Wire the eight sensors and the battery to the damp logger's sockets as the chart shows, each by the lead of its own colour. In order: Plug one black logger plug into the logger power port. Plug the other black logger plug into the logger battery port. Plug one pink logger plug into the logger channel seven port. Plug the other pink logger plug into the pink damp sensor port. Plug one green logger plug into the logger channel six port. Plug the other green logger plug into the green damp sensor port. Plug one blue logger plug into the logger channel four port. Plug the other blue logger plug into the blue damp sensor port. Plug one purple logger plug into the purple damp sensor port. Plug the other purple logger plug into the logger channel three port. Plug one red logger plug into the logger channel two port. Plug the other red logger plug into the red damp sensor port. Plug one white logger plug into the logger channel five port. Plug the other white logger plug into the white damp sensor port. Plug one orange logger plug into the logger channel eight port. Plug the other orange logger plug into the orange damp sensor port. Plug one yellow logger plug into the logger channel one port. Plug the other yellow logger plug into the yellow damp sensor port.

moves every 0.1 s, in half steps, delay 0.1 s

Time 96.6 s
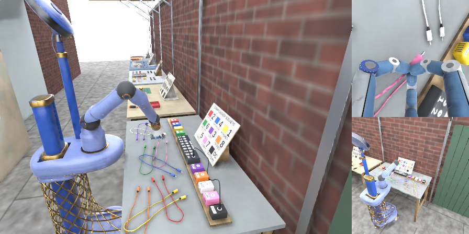C522 R466680590505582556588470537001t500491632i506503629m493507633e436569508

R500422447486486475500
R500400435482482468500t500510494i493496495m513489489
R500388427478478467500t500511493i491495494m515489487
R498386424474476475500t500511492i490494493m515488486
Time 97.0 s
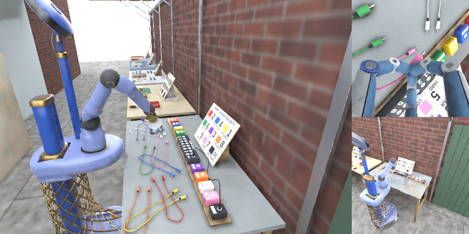C522 R466659575518587546573456553001t500492632i506504629m493507633e410549506

R500388427472474486500t500512491i489494492m516487485
R499386429470472498500t500513491i489493491m517487484
R498386435468472510500t500514490i488493490m518487483
R498382438468470518500
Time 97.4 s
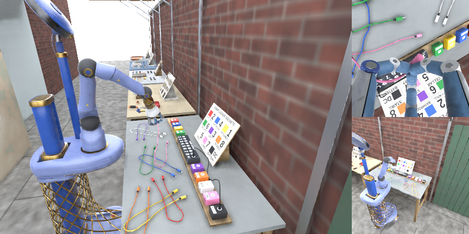C522 R466634559514595529559469575000t500492633i506503629m494507634e389540513

R497382440472468521500t500514489
R494376438476466518500i487493489m518486482e505502493
R489374441479464514500e509504487
R488372447482462509500
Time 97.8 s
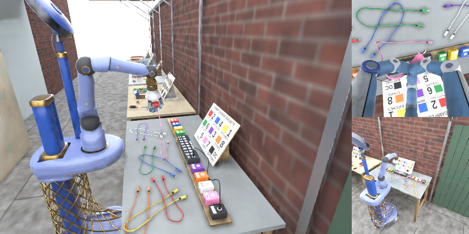C522 R464608546498599512540490591000t500492633i506503629m494507634e389540513

R487370451485462505500
R486370455486462499500
R488366459485462493500
R488364465485462485500
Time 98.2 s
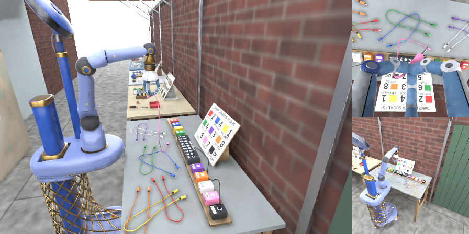C522 R462579536498600500513500599000t500492633i506503630m494507634e388540514

R489366471481462480500
R488368477479462472500
R491374484478466465500e483494523
R490384488477472459500e475494514
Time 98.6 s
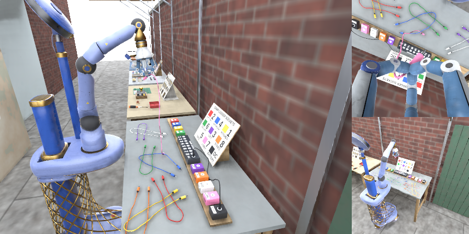C522 R460551531520597489488514598000t500492633i506503630m494507634e386539518

R493388493480478453500
R494394497484486448500
R496400501488492445500
R497410507494498448500
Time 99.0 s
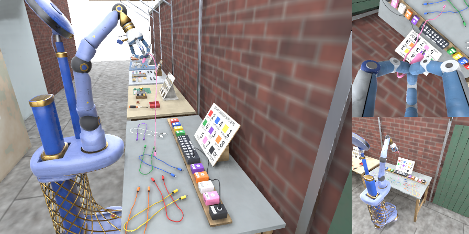C522 R460527530555581482485532594000t500492633i506503630m494507634e380538515

R500422512499500453500
R501444515501500465500
R502462511500500478500
R503482505500500488500t500513490i489494491m516487484
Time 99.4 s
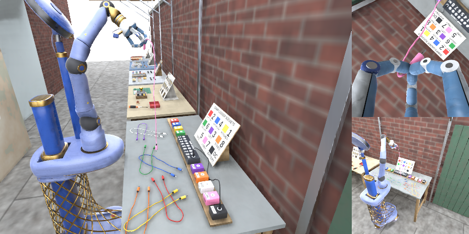C522 R461514533574564481493535593000t500492633i506503630m494507634e377539513

R502494500t500514490i488493490m517486483
Rt500514489i487493489m518486482
hold
hold
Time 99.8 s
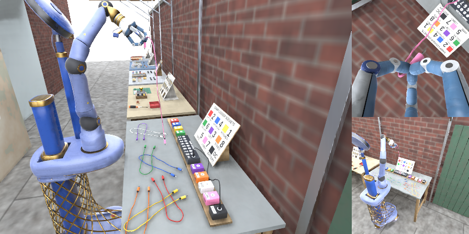C522 R461513533576563481494535593000t500492633i506503630m494507634e377539512

hold
hold
hold
hold
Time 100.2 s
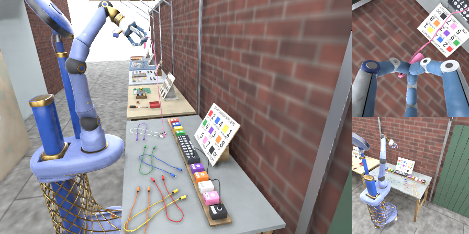C522 R461513533576563481494535593000t500492633i506503630m494507634e377539512

hold
hold
hold
hold
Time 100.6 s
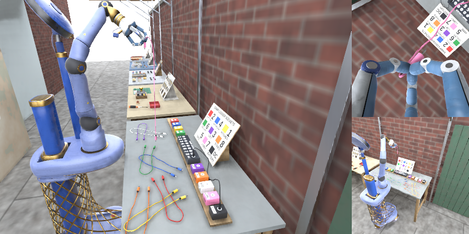C522 R461513533576563481494535593000t500492633i506503630m494507634e377539512

hold
hold
hold
hold
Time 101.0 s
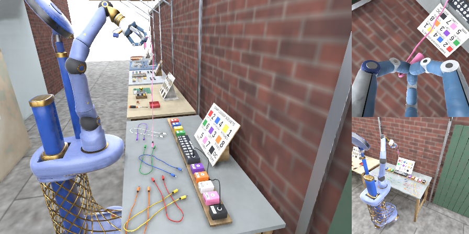C522 R461513533576563481494535593000t500492633i506503630m494507634e377539512

hold
hold
hold
hold
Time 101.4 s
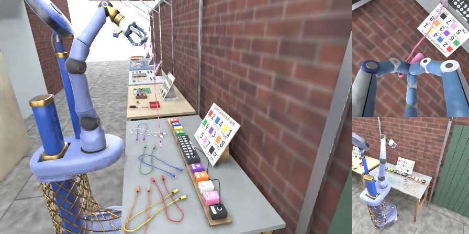C522 R461513533576563481494535593000t500492633i506503630m494507634e377539512

hold
hold
hold
hold
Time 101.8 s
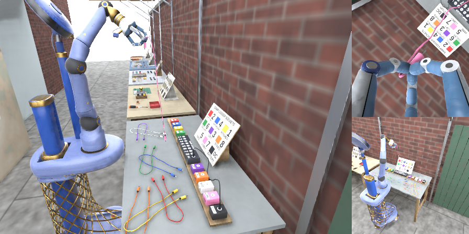C522 R461513533576563481494535593000t500492633i506503630m494507634e377539512

hold
hold
hold
hold
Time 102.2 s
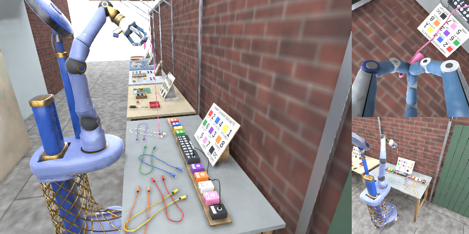C522 R461513533576563481494535593000t500492633i506503630m494507634e377539512

hold
hold
hold
hold
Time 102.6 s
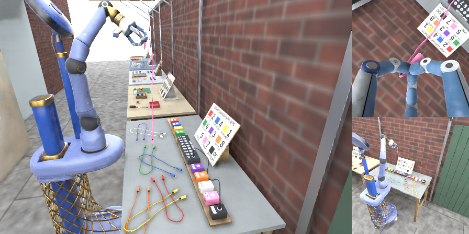C522 R461513533576563481494535593000t500492633i506503630m494507634e377539512

hold
hold
hold
hold
